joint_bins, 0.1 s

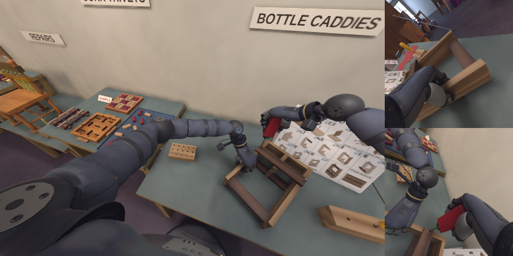R joints 79 50 -75 98 88 -55 -9, 579 -153 277, 8 5 -100, 58 81 9, 27, tips -14 26 117, 21 63 122, 7 74 124, -13 71 122, -27 68 109. L joints 67 6 -88 65 104 -62 -74, 478 -101 77, 5 -3 -100, 53 85 0, 13, tips 15 -32 124, 21 -59 126, 4 -60 126, -13 -61 122, -28 -60 109. Torso joints 763. Base. Head 20 47. Camera 121 28 674, 64 23 -73, 34 -94 0

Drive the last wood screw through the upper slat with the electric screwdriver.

128 128 128 127 128 128 127 32 128 128 128 128 128 128 128 128 128 128 128 128 128 128 128 128 128 128 128 128 128 128 0 128 128 128 128 128 128 128 128 128 128 128 128 128 128 128 128 128 128 128 128 128
